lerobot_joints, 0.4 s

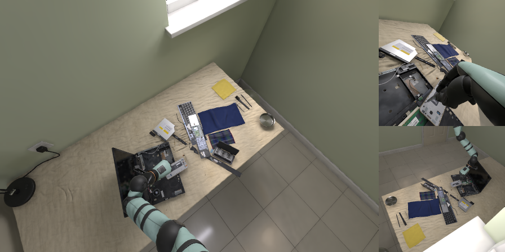R joints -30 23 39 77 -52 48, 421 15 877, 6 -5 -100, 9 -99 5, 0, tips 15 38 124, 21 54 125, 5 51 124, -12 43 55, -28 40 51. Torso joints 596. Base. Camera 246 -34 1777, 30 -22 -93, -59 -81 0
{"j1.pos": -30.2, "j2.pos": 23.4, "j3.pos": 39.5, "j4.pos": 77.0, "j5.pos": -52.1, "j6.pos": 48.2, "grip.pos": 0, "thumb_x.pos": 14.8, "thumb_y.pos": 38.2, "thumb_z.pos": 124.0, "index_x.pos": 21.0, "index_y.pos": 53.6, "index_z.pos": 125.2, "middle_x.pos": 5.0, "middle_y.pos": 51.0, "middle_z.pos": 124.2, "ring_x.pos": -11.8, "ring_y.pos": 42.9, "ring_z.pos": 55.3, "little_x.pos": -27.7, "little_y.pos": 39.9, "little_z.pos": 50.8, "t1.pos": 595.8, "forward.pos": 0.0, "left.pos": 0.0, "turn_left.pos": 0.0}

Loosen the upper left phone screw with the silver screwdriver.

{"j1.pos": -30.1, "j2.pos": 23.5, "j3.pos": 39.3, "j4.pos": 76.8, "j5.pos": -52.1, "j6.pos": 48.4, "grip.pos": 0, "thumb_x.pos": 15.9, "thumb_y.pos": 49.0, "thumb_z.pos": 120.2, "index_x.pos": 20.0, "index_y.pos": 44.4, "index_z.pos": 122.2, "middle_x.pos": 5.0, "middle_y.pos": 47.8, "middle_z.pos": 122.5, "ring_x.pos": -11.6, "ring_y.pos": 42.1, "ring_z.pos": 55.8, "little_x.pos": -27.5, "little_y.pos": 39.9, "little_z.pos": 50.7, "t1.pos": 595.8, "forward.pos": 0.0, "left.pos": -0.2, "turn_left.pos": 0.0}
